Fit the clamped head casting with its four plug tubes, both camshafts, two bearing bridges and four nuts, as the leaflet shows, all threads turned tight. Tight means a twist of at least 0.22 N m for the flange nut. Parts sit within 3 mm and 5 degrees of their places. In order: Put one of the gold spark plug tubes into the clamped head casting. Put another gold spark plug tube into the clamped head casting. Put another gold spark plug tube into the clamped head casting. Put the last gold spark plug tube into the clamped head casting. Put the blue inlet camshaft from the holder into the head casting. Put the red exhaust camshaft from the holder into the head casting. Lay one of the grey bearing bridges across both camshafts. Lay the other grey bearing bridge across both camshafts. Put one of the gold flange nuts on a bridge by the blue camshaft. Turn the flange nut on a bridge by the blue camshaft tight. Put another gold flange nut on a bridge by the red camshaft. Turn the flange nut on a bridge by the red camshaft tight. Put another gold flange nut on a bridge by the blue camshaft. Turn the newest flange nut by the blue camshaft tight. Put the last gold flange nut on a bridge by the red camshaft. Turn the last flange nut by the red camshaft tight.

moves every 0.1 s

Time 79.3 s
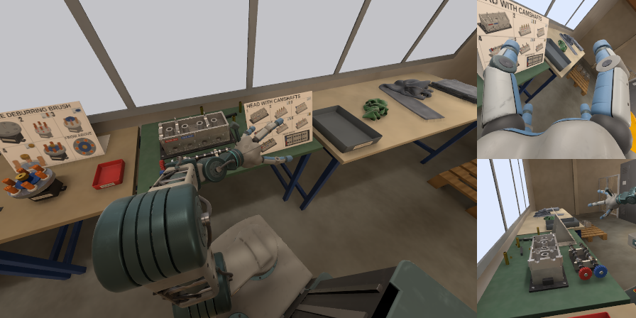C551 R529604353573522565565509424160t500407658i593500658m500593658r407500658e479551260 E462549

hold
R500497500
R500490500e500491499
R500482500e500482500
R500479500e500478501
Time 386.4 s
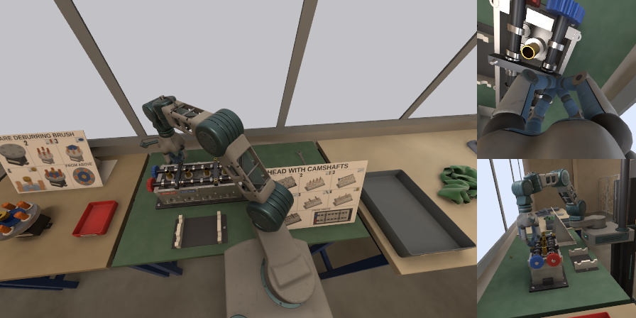C550 R430642367499600500542500591000t500491653i506500653m500508654r491500654e489567325 E494549

R502507499499556499500i470500475m500468474r534500473
R501507499500556499500
R501507498500556499500t500520487m500467473
R501507498500556499500t500520487r533500473e498499499
R501507499499556499500t500514492i479500484m500475482r524500482
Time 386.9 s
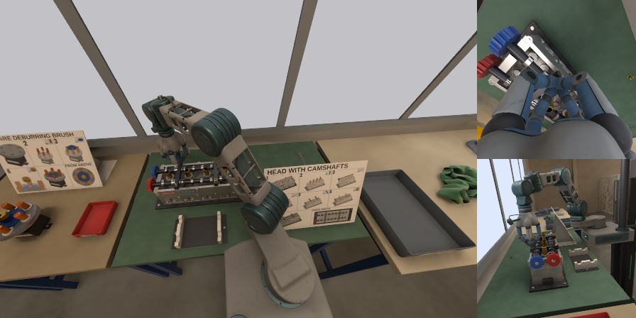C550 R431642367500600501600500507002t500489653i506500653m500510655r491500654e488566323 E494549

R500507499499552500500t500500499i499500498m500494496r504500496
R499507498500532499500t500491503i514500504m500509502r489500502
R499507499500511499500t500490504i515500505m500510503r486500504
Ri515500506m500509502r485500505
Ri517500507r491500503
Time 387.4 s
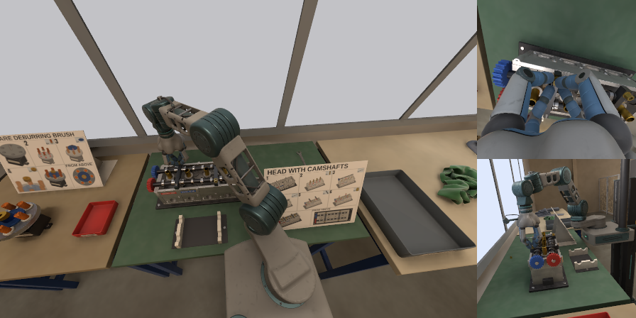C550 R431642366500600500591500458021t500480657i509500652m500519657r480500657e487565323 E494549

Rt500499500i519500508r498500501
R500503500i518500507r501500500
R501495500t500497499i507500501m500503500r499500499
Rt500497500i500500499
Ri497500498
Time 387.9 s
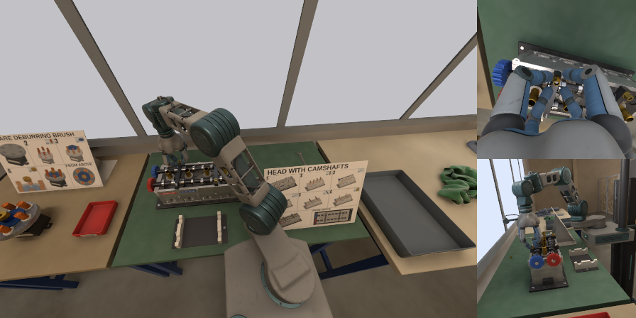C550 R431642366500600500591500459027t500477657i528500659m500523657r477500657e487565323 E494549

R500500500i497500499r499500500
R500500500500496500500
R500502500500477500500
R500504500500456500500
R500503500500446500500
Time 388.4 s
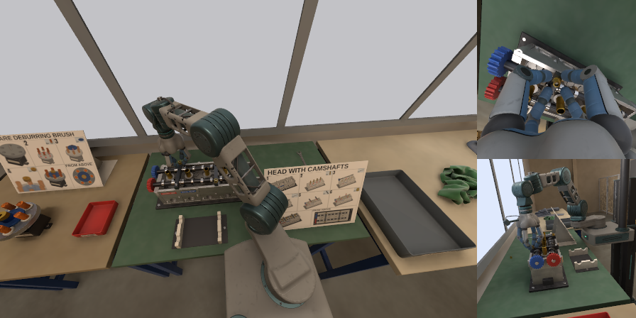C550 R431643366500600500598500481029t500476657i525500658m500524657r476500657e487566323 E494549

R501501500500444500500
R500500500500444500500
R500500500499444500500
R500500500499444500500
R500500500500444500500
